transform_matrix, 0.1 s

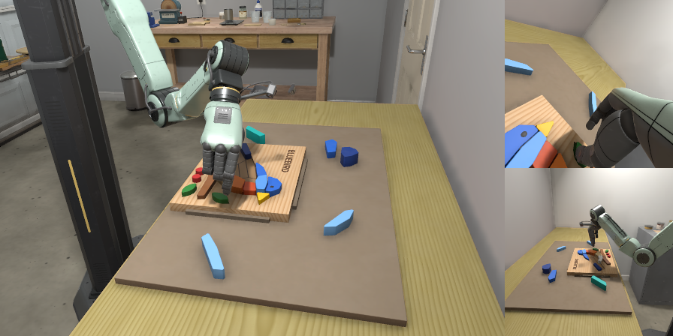R 376 -534 91, -10 -2 -99, -13 -99 3, 20, tips 20 29 149, 20 83 150, 8 53 90, -13 48 79. Base. Camera 390 -1269 509, 5 88 -47, 100 -7 -4
matrix: 0.987 -0.125 -0.101 0.376 -0.128 -0.992 -0.022 -0.534 -0.097 0.034 -0.995 0.091; gripper: 0.020; thumb: 0.020 0.029 0.149; index: 0.020 0.083 0.150; middle: 0.008 0.053 0.090; ring: -0.013 0.048 0.079
base: 0.000 0.000 0.000

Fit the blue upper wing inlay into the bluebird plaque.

matrix: 0.994 0.032 -0.107 0.373 0.027 -0.999 -0.043 -0.546 -0.108 0.039 -0.993 0.090; gripper: 0.016; thumb: 0.020 0.030 0.149; index: 0.020 0.083 0.151; middle: 0.007 0.053 0.090; ring: -0.013 0.048 0.080
